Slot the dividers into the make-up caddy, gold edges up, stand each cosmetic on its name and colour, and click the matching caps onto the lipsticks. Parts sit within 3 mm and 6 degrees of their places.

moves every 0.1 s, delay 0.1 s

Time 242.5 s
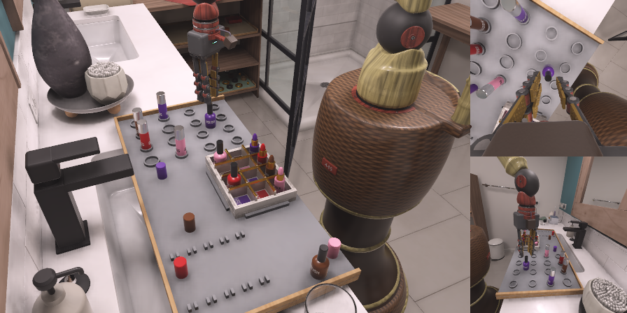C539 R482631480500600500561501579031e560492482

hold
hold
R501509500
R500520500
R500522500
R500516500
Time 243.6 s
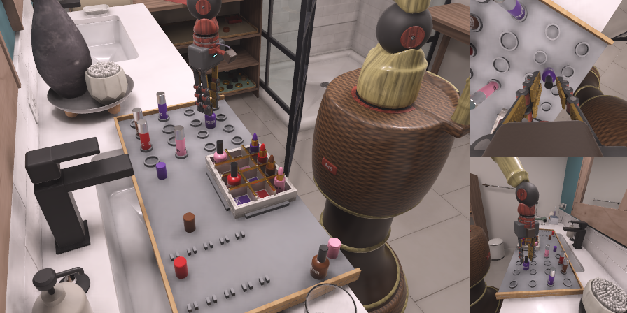C539 R482640480500600500561501579031e555496481

R501499500500500500500
hold
hold
hold
hold
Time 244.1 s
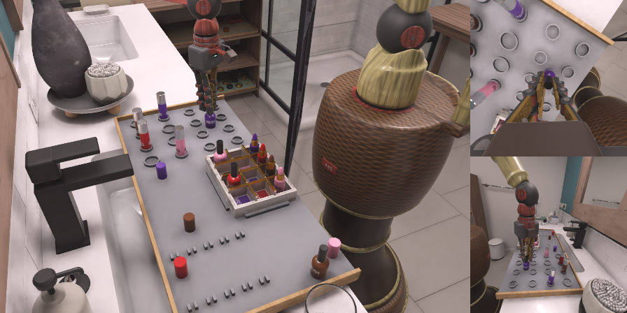C539 R481640480499600499561501579014e555496482

hold
hold
R501498500500500500504
hold
hold
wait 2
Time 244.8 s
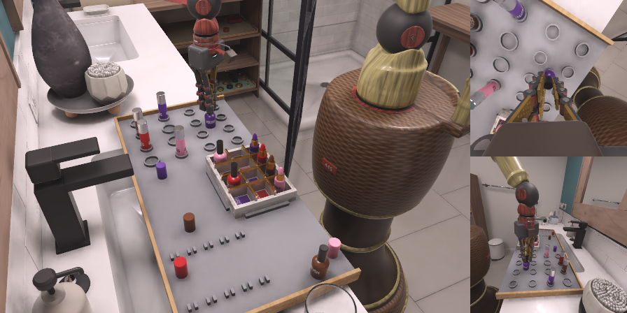C539 R481640480500600499561501579014e555496482

hold
hold
R502486499
R502473496
R504461488500498500500
R508459478500495500500
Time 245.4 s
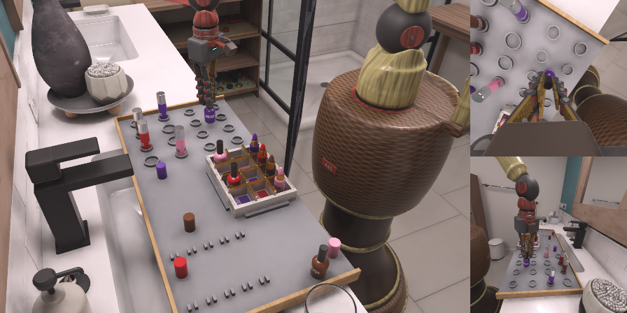C539 R482631478499600499560501580014e561492481

R510465466500490500500
R513476457500485499500
R513483453500483499500
R513485452500482500500
R514486452499481500500
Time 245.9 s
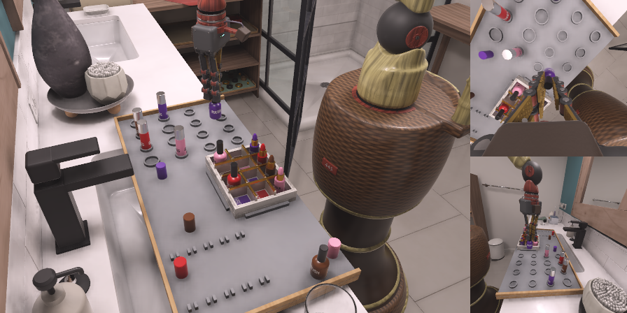C539 R488619457499600501538500593014e571487474

R514486453499481500500
R514486453499482499500
R514486453499482499500
R513486453499482500500
R513487453499481500500
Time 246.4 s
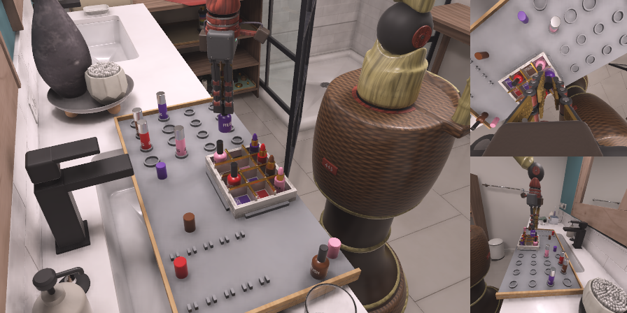C539 R495612431499600501506500600014e576486468

R513487453499481500500
R513487453499482499500
R513491453499482499500
R512498455499482500500
R511517464499484500500
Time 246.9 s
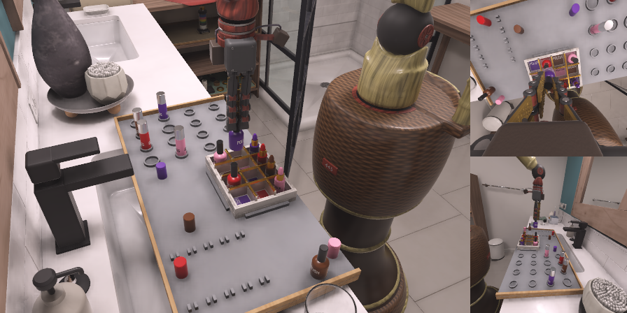C539 R502607406499600500473499596014e576487460

R508533474499488500500
R504540487499493499500
R501535495
R501526501
R501516502
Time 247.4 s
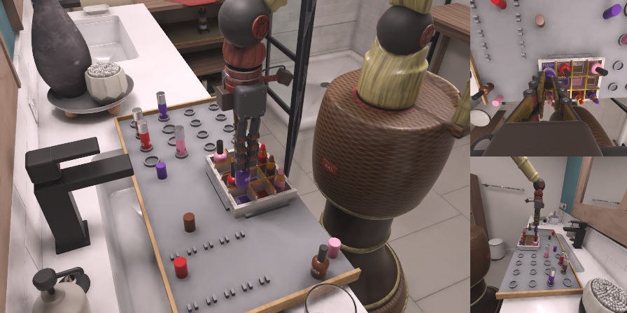C539 R504625398500600500462500592014e569492452

R501507502
hold
hold
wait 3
R500498503
hold
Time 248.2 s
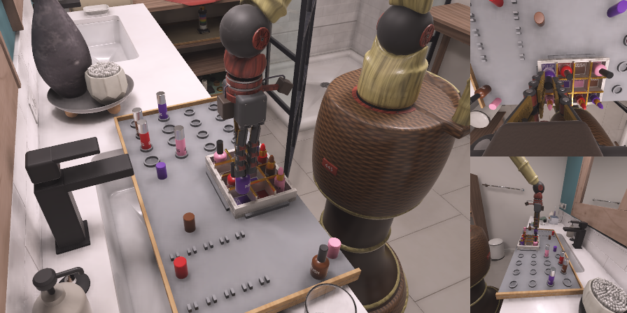C539 R504627399500600500462500592014e568493451

hold
hold
R501507501
R501516501499500501500
R501520501
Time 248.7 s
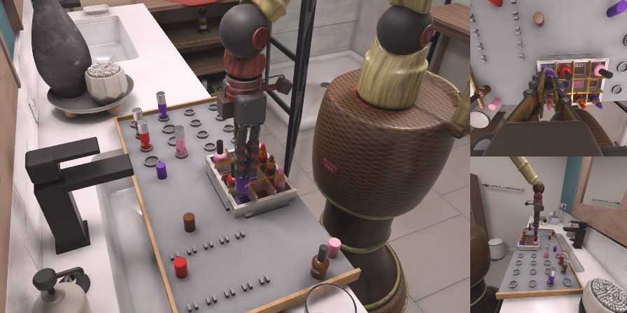C539 R504629399500600500462500592014e567494450

R500516501
R501512502
R501508502
R501504502
R500500501
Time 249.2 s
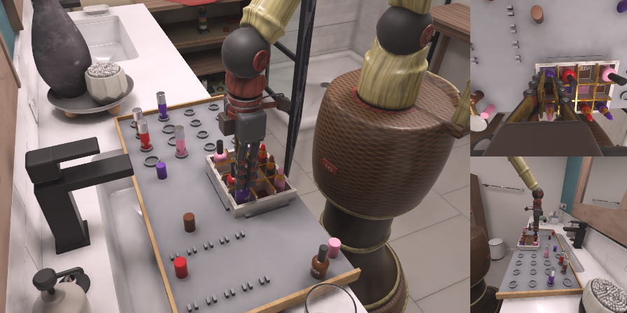C539 R504637399499600499462501592014e564497449

hold
hold
R500499501500500500511
hold
hold
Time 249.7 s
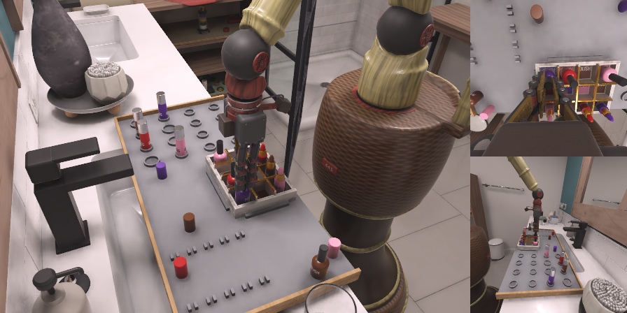C539 R504637399499600499462500592014e564497448

hold
hold
hold
hold
hold
R500485501
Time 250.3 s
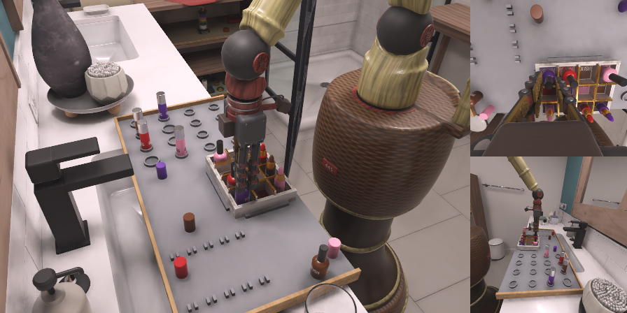C539 R504637399499600499462500592025e564497448

R501470501
R502453499
R506449495500500500504
R515461483
R525482471500500499506
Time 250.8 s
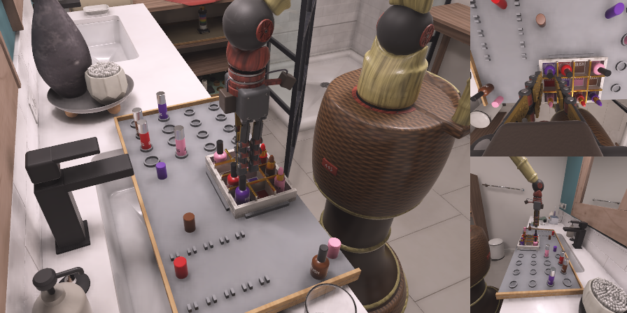C539 R505619397498600499462501592025e573490454

R532500461
R534509458
R536513458
R536513459
R536513459
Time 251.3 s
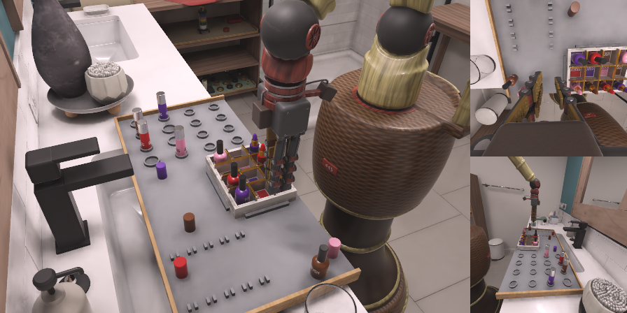C539 R522621376499600500462500592027e576492443

R535512460
R531512463
R526511470
R517512481
R508511491
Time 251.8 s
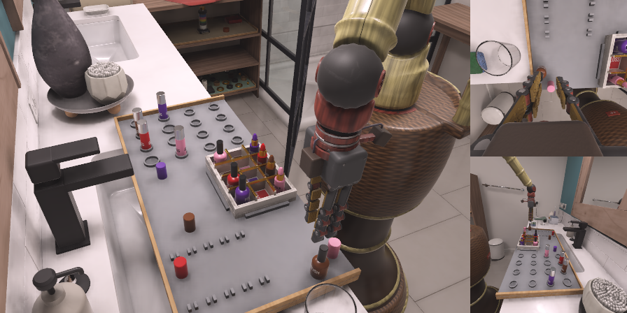C539 R538628357499600500462500592031e579497432

R503506498
R501501501500500500500
hold
hold
R500509500
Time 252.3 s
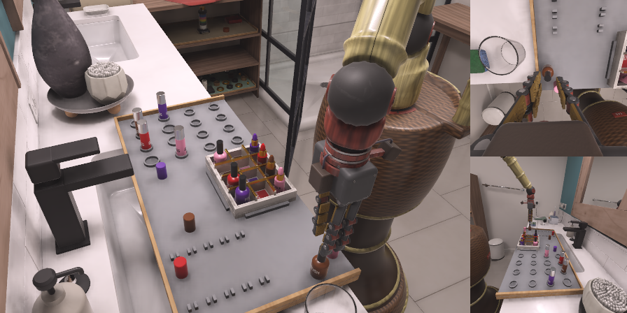C539 R539631355499600500462500592031e579498430

R500520500
R501523501
R501515501
R501506502499500500500
hold
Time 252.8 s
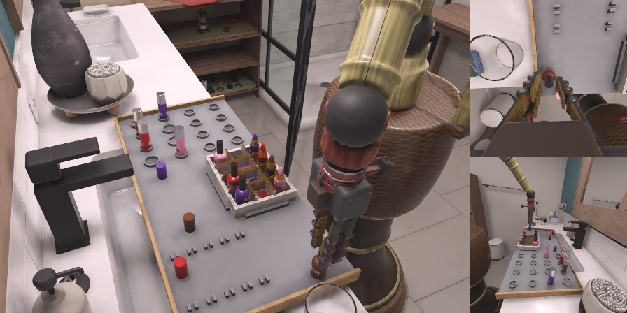C539 R539640354500600500462500592031e577502426

R500498502
R500499501500500500478
hold
hold
hold
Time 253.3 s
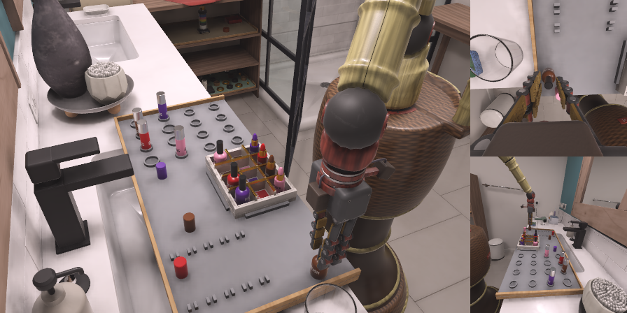C539 R539640354500600499462500592028e576502426

hold
hold
hold
hold
R500498502500500500495
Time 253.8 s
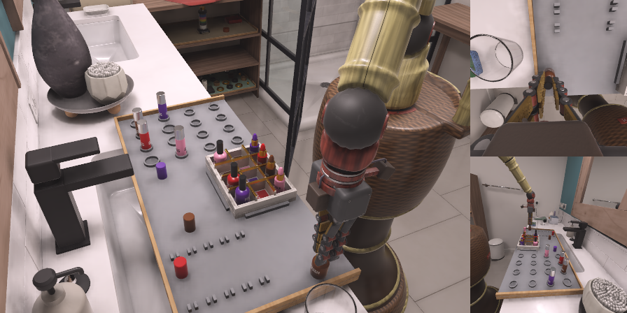C539 R539640355500600500462500592014e576502426

hold
hold
R501498501
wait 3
R498487504
R495476509
